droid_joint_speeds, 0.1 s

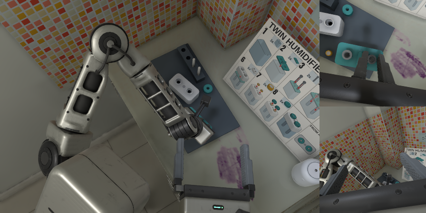R joints 79 12 -33 122 -118 71 41, 364 80 544, 40 91 -10, 89 -41 -17, 110. L joints -54 142 36 124 -113 56 110, 445 228 143, 43 17 -89, 36 -93 0, 20. Torso joints 471. Base. Camera 258 -7 1108, 8 34 -94, 93 -36 -5

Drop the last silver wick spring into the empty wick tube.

[0.00, 0.00, 0.00, -0.01, 0.00, 0.00, 0.00, 0.00, 0.36, -0.57, -0.35, 0.21, -0.15, -0.30, -0.88, 0.82, 0.000, 0.000, 0.000, 0.00]
